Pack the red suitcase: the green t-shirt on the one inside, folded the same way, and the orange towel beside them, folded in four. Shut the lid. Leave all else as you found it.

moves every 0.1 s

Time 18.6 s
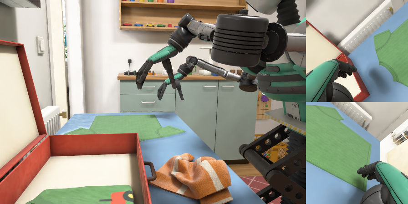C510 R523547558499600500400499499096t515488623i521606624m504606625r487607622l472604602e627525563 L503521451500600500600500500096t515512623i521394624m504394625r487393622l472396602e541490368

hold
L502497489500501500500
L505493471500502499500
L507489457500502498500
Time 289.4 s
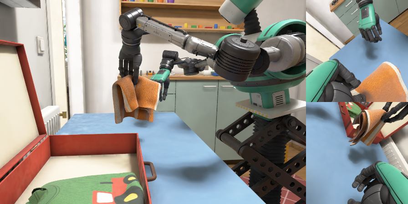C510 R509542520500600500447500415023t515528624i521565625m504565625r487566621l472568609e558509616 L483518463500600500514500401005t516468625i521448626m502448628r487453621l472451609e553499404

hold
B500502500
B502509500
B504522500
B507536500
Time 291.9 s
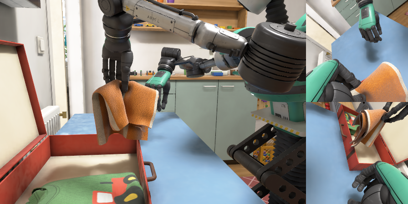C510 R506542465500600500447500415023t515528624i521565625m504565625r487566621l472568609e554509561 L480518408500600500514500401005t516468625i521448626m502448628r487453621l472451609e550499349

hold
hold
hold
hold
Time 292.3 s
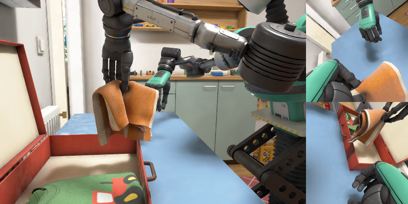C510 R506542465500600500447500415023t515528624i521565625m504565625r487566621l472568609e554509561 L480518408500600500514500401005t516468625i521448626m502448628r487453621l472451609e550499349

hold
hold
hold
hold
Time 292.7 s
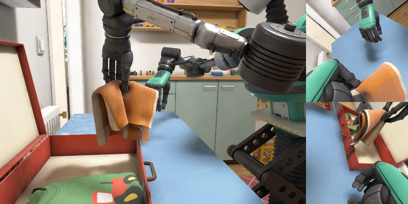C510 R506542465500600500447500415023t515528624i521565625m504565625r487566621l472568609e554509561 L480518408500600500514500401005t516468625i521448626m502448628r487453621l472451609e550499349

hold
hold
hold
hold
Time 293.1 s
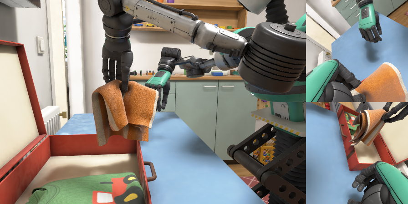C510 R506542465500600500447500415023t515528624i521565625m504565625r487566621l472568609e554509561 L480518408500600500514500401005t516468625i521448626m502448628r487453621l472451609e550499349

hold
hold
hold
hold
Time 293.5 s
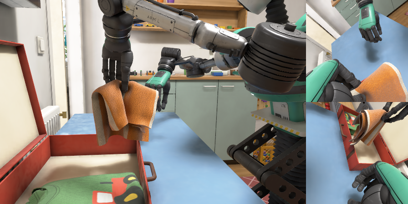C510 R506542465500600500447500415023t515528624i521565625m504565625r487566621l472568609e554509561 L480518408500600500514500401005t516468625i521448626m502448628r487453621l472451609e550499349

hold
hold
hold
hold
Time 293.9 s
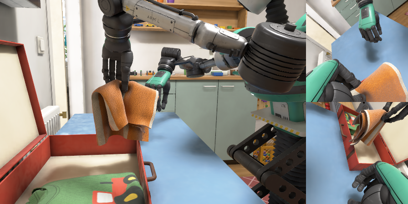C510 R506542465500600500447500415023t515528624i521565625m504565625r487566621l472568609e554509561 L480518408500600500514500401005t516468625i521448626m502448628r487453621l472451609e550499349

hold
hold
hold
hold
